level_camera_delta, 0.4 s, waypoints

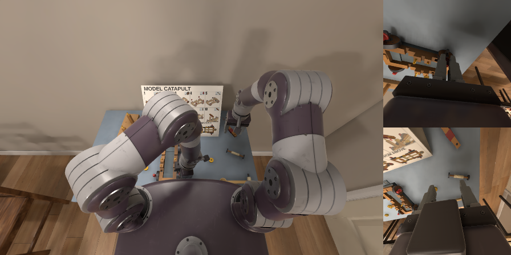R 201 639 391, -1 100 -1, 99 0 -11, 60. L -46 736 212, -21 98 -4, 13 -1 -99, 11. Base. Head 0 57. Camera 811, 0 84 54, 100 0 0

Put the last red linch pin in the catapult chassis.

R500500500500500500500 L503506500501500499489 B500500500
